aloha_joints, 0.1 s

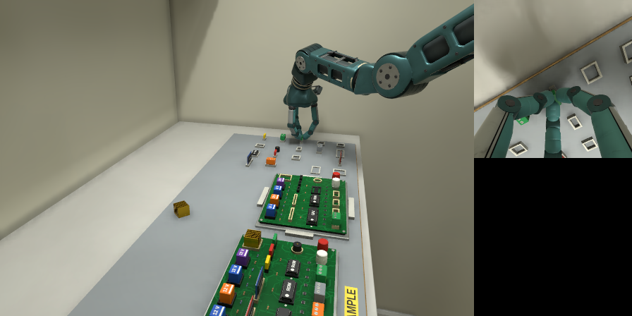R joints 56 46 53 -16 -64 -159, 379 -509 38, -7 2 -100, -25 97 3, 2, tips 0 -7 151, 11 7 153, -7 4 150. Torso joints 672. Base. Camera 560 524 388, 1 -92 -38, -100 -1 0
[0.983, 0.802, 0.924, -0.281, -1.115, -2.781, 0.01, 0.000, -0.007, 0.151, 0.011, 0.007, 0.153, -0.007, 0.004, 0.150, 0.672, 0.000, 0.000, 0.000]

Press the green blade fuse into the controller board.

[0.967, 0.777, 1.075, -0.276, -1.239, -2.804, 0.00, 0.000, -0.001, 0.147, -0.003, -0.002, 0.144, 0.001, -0.001, 0.146, 0.672, 0.000, 0.000, 0.000]
